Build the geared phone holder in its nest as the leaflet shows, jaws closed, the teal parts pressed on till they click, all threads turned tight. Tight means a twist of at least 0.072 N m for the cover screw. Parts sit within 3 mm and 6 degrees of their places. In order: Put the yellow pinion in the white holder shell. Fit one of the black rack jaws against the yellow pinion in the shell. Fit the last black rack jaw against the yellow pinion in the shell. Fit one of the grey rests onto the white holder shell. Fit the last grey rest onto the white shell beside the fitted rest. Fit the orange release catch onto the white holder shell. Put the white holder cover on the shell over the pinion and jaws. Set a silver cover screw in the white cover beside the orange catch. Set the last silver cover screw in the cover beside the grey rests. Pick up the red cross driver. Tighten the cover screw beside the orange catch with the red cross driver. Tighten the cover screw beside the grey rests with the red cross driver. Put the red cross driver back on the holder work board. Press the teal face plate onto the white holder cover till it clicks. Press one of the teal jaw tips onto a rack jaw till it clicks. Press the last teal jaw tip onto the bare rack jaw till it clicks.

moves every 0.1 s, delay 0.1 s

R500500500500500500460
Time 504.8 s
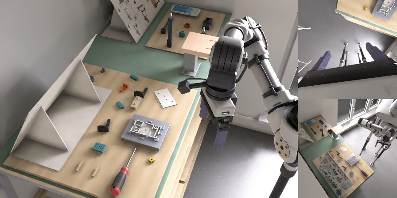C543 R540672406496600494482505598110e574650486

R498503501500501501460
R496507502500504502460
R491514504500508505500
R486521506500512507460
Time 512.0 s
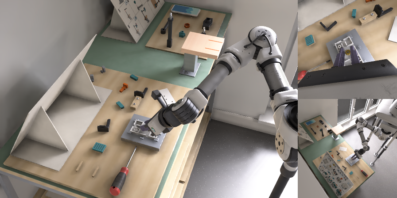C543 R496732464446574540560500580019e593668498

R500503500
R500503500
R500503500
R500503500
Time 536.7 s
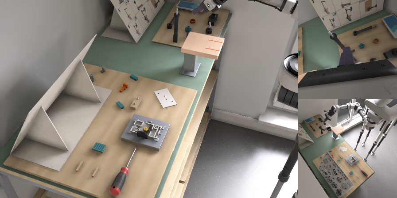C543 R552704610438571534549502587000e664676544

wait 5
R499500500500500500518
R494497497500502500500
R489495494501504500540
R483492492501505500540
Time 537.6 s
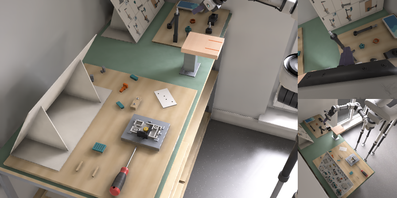C543 R550703609439571535551502586008e663674544

R481492491501506500540
R479494493501505499500
R479499495501504499512
R482503499500502500500
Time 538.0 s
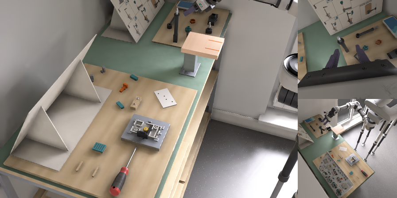C543 R543700606442571540557500582056e657668545

R484506501
R486508503
R486509504
R488510505
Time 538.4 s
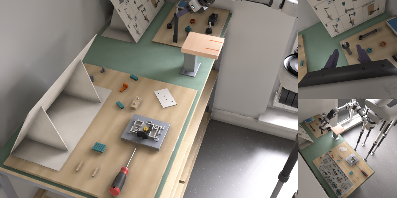C543 R536703606442571541558500581056e652668548

R490511506
R491512506
R492510505
R495506504
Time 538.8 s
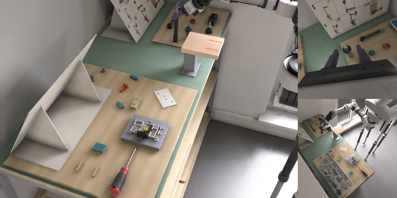C543 R532707609442571541558500581056e648671550

hold
hold
hold
R501500500500500500496
hold
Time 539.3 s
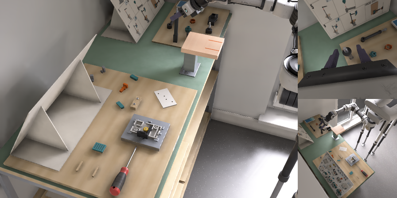C543 R531708609442571541558500582056e647671550

hold
hold
R499500500500500500496
hold
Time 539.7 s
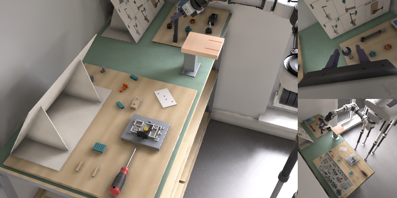C543 R531708609442571541558500582048e648671550

R500500500500500500496
hold
R500500500500500500496
hold
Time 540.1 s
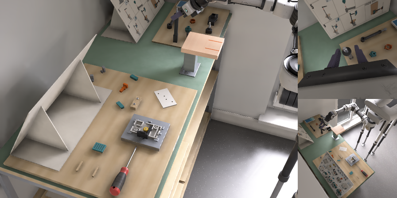C543 R531708609442571541558500582040e648671550

R500500500500500500496
hold
R500500500500500500496
R500500500
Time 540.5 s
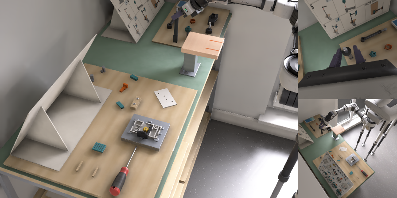C543 R531708609442571541558500581032e648671550

R500500500500500500496
hold
R500500500500500500496
hold
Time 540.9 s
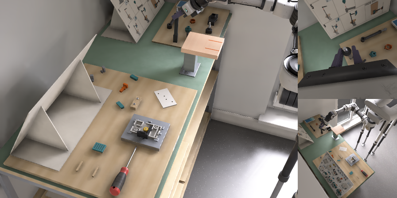C543 R531708609442571541558500582025e648671550

R500500500500500500496
hold
R500500500500500500496
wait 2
R499500499
R498500497
R497500495
R496500495
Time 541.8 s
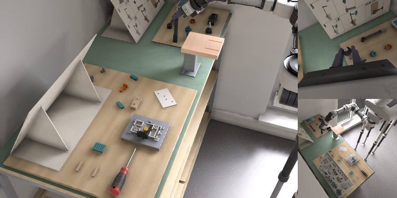C543 R531708609443571541558499581025e647671550

R495500494
R495500494
R495500494
R496501495
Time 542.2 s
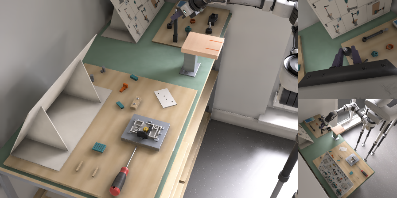C543 R529708607443571542558499581025e647670550

R495501494
R494501493
R494501492
R493501492
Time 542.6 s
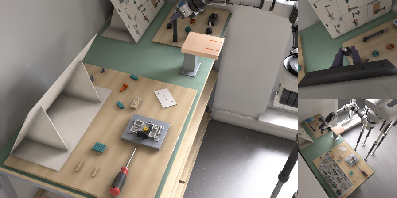C543 R528708606443571542559499581025e646669550

R493501491
R492501490
R493501491
R493501492
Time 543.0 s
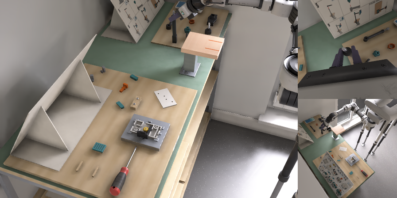C543 R527708604443571542559499581025e645669550

R493501492
R492501491
R492501490
R493501491
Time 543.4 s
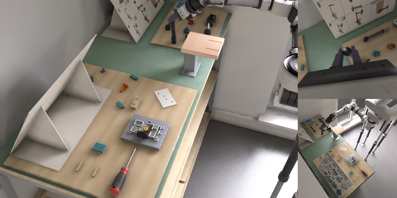C543 R525708602443571542559499581025e644668550

R494501492
R494501492
R494501492
R494501493
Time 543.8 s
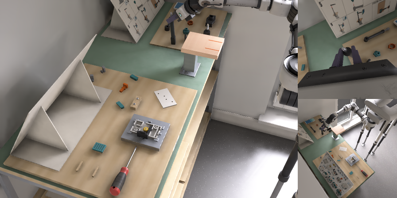C543 R524708600443571542558499581025e644668550

hold
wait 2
R497501495
R495502494
R494502493
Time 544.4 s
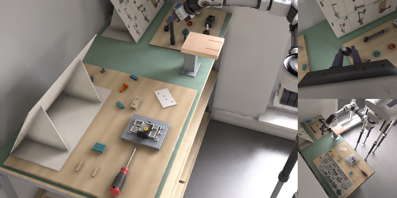C543 R524708600443571542558499581025e643668550

R493501492
R492501491
R493502491
R494502492
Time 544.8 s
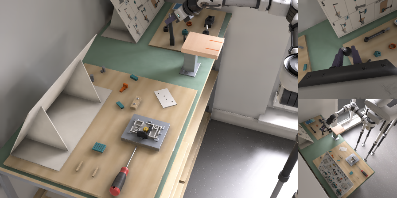C543 R522708598443571542559499581025e642667550

R494502492
R492502491
R492502490
R492502491
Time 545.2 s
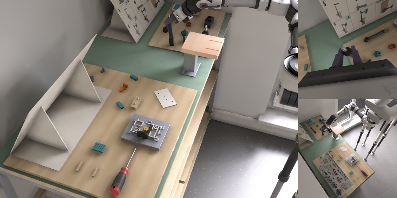C543 R521708597443571542559499581025e641667550

R494502493
R494502493
hold
R496501495
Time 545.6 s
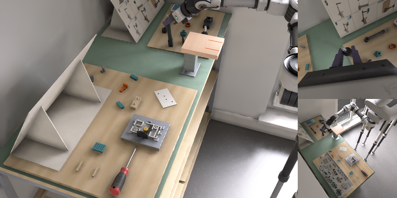C543 R520708596443570542559499581025e641666551

R499502499
R500502501
R501502502
R502502503
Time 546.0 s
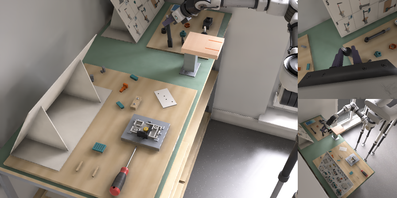C543 R520708595442570541558500581025e641667551

R503502504
R504502505
R504502505
R504502505
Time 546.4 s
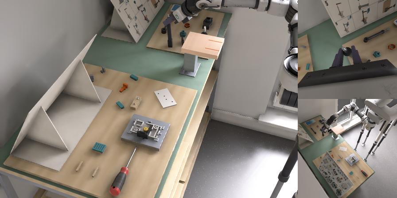C543 R521708597442570541558500582025e642667550

R504502505
R504502506
R504501505
R503500504
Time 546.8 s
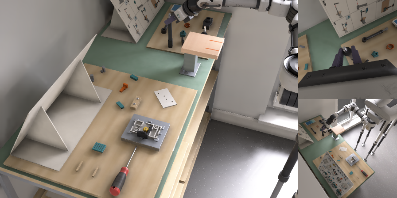C543 R523708599442571541558501582025e643668550

hold
R501500502
hold
hold
hold
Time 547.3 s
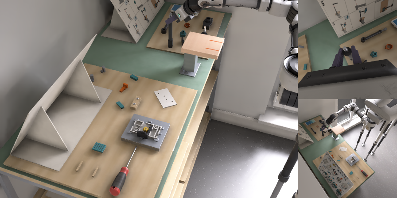C543 R523708599442571541558501581025e643668550

R500500500501500500529
hold
hold
R500500501500500499500
hold
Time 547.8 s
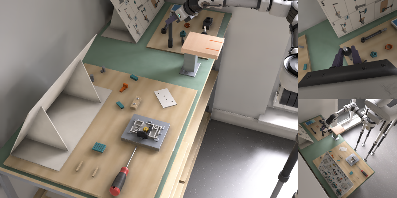C543 R523708599442570541558500581036e643668550

hold
R500500499
hold
hold
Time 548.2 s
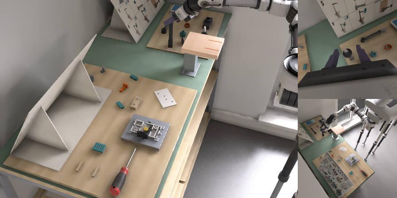C543 R523708599443571541558500581054e643668550

hold
hold
hold
hold
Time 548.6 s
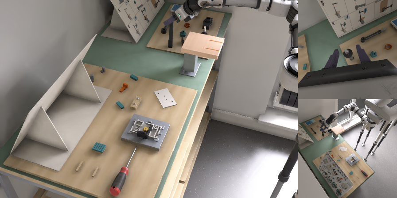C543 R523708599443571541558500581054e643668550

R504496497
R508490494
R512485492
R515484491
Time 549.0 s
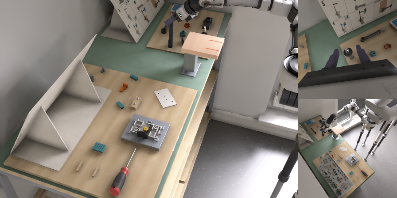C543 R525706598443571541558500581054e645667550

R521487495
R526492500500499500500
R528502506499495498500
R526512509498490496500
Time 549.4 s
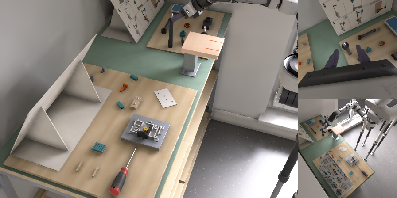C543 R534701596442571541557500582054e655666546

R520518510497485495500
R514519508497483494500
R510520506497482493500
R508520504498482493500
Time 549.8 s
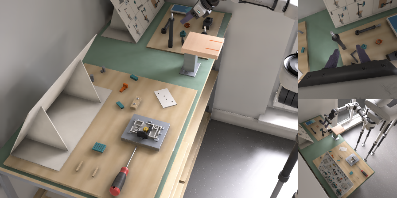C543 R542708600441577525539500592054e657675547

R508520504498482493500
R509519505498483493500
R510520505499483493500
R509519505499483493500
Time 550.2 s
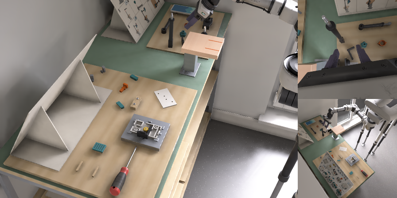C543 R545715601444582511518500598054e654680549

R508516504500486494500
R506511504500489495500
R503507502
hold
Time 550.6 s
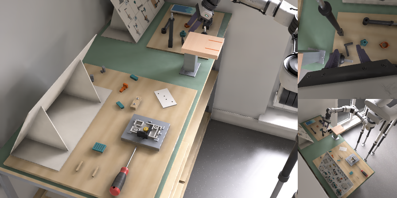C543 R548721603449586499498500600054e650684551

hold
R500499500
hold
hold
hold
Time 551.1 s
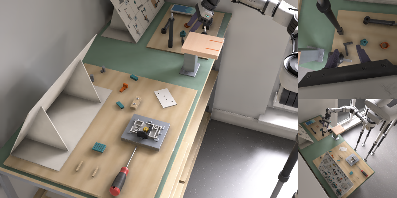C543 R548722603450587498497500600054e649684552

R496507500
R492514500
R487524500
R485528501
R486528500
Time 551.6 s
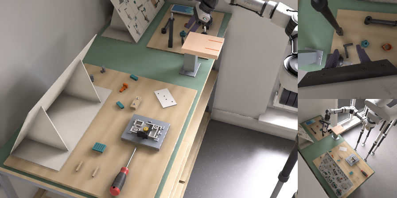C543 R544728603450587498496500600054e646688553

R488522500
R491516500
R493512500
R496507500
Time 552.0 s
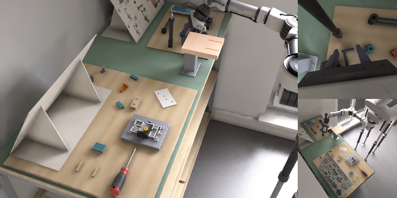C543 R540737603450587498497500600054e643691554

hold
R500500500
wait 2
R500500500500500500460
R500500500500500500460
R500500500500500500460
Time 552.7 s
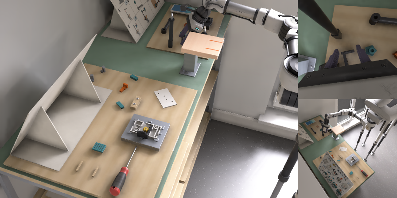C543 R539738603450587498497500600053e643691554

hold
R500500500500500500460
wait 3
R500491500
R501482500
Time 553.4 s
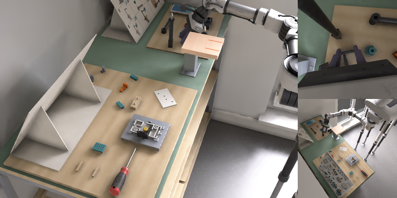C543 R539738603450587498497500600039e643691554

R501467500
R501458500
R503451500500501500500
R505449499500503500500
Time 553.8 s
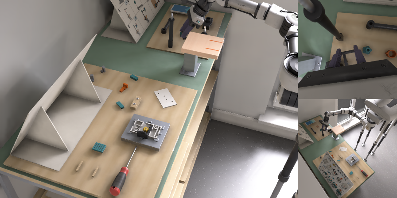C543 R540724603450587498497500600039e643683554

R510447497500505500500
R512445494500507500500
R512447487500510500500
R508452480500514500500
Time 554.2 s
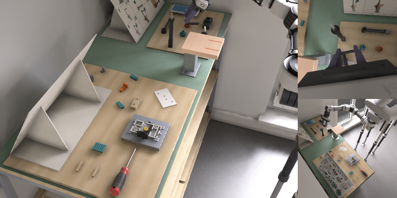C543 R544703602450587503505500600039e646671550

R500466470500517500500
R493480463499519500500
R487494458499519500500e508482490
R485500456499519500500e502492496
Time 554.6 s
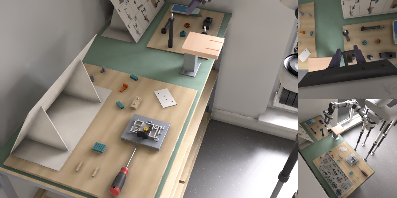C543 R543690589452587515529500596039e651660545

R485502455499519500500e496498501
R485502455499520500500e490500504
R485502455500520500500e483501506
R484503455500520500500e477499507
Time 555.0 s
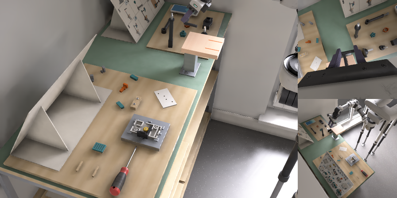C543 R537691571458587527554500584039e648660546

R484503456499520500500e470499508
R485503455499520500500e463501509
R485504454499520500500e458500508
R484506453500520500500e453498506
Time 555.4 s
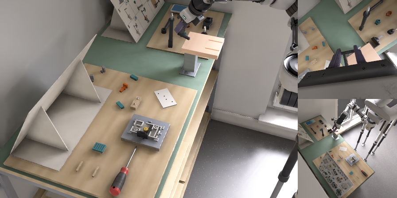C543 R531692553467587537575500567039e634660549

R484508452500520500500e448495502
R483510452499520500500e445489496
R482512450499520500500e444483490
R482514449499520500500e442482485
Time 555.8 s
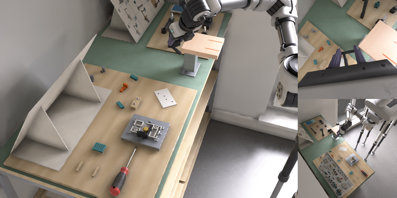C543 R524695535478587545590500543039e613655548

R482517448499520500500
R482518449499520500500
R481518448500519500500
R481517448500519500500
